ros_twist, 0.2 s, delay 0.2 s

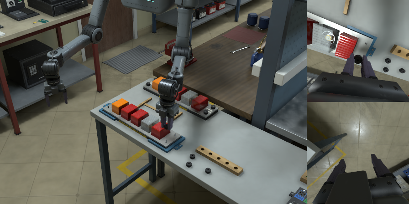R 541 -245 63, 0 0 -100, 73 -68 0, 80. L 456 378 101, 0 0 -100, 0 100 0, 24. Base. Camera 1625 1054 1154, -70 -45 -56, -53 85 -1

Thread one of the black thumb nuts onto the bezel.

right_twist: {linear: {x: 0.000, y: 0.000, z: 0.000}, angular: {x: 0.00, y: 0.00, z: 0.00}}
right_gripper: {position: 0.080}
left_twist: {linear: {x: -0.024, y: -0.162, z: -0.001}, angular: {x: 0.01, y: 0.00, z: 0.92}}
left_gripper: {position: 0.019}
cmd_vel: {linear: {x: 0.000, y: 0.000}, angular: {z: 0.00}}
